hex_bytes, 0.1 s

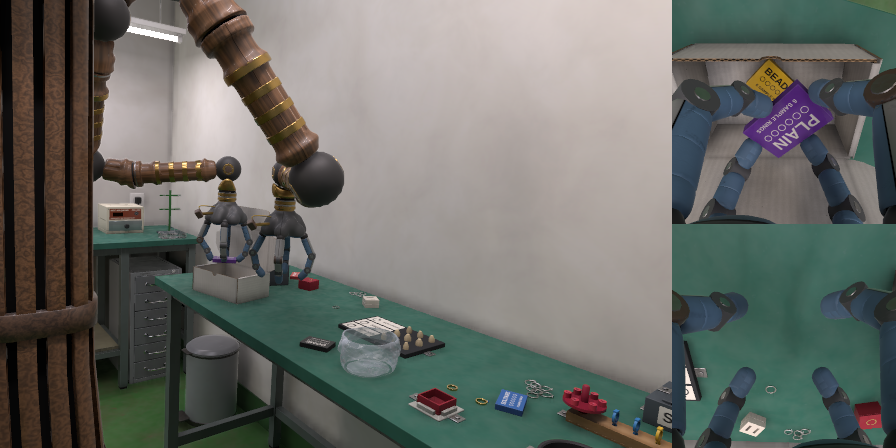R -135 321 1379, 0 100 2, 3 -2 100, 93, tips 0 -56 179, 56 0 179, 0 56 179, -56 0 179. L -341 326 1576, 0 100 -1, -99 -1 -14, 69, tips 0 43 179, 28 0 174, 0 -46 179, -38 0 179. Base. Camera 1270, 1 12 99, 100 -6 0

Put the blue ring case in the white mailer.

6F97268038078128478648008008008008008008008008008008008008107E3805800800800B88800800800800800800800800800800800800800800800
